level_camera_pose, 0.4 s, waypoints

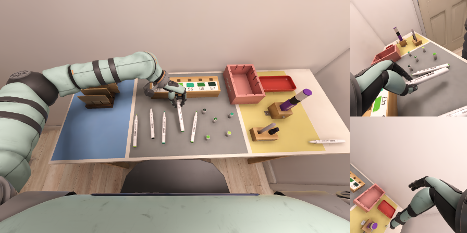R 397 33 298, 0 100 0, 0 0 100, 81, tips 13 -10 103, 18 89 104, 3 90 105. L 13 465 277, 7 95 -31, -98 1 -19, 3, tips 14 -28 105, 13 -51 105, 5 -37 55. Base. Head 0 57. Camera 551, 0 90 43, 100 0 0
R599508325500600500500500600081t500500500i500500500m500500500 L503616319507595469402501481003t500500500i500500500m500500500 B500500500 E500500

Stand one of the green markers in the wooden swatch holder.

L507607326502600497401502487000t501493498i501506498m500500499
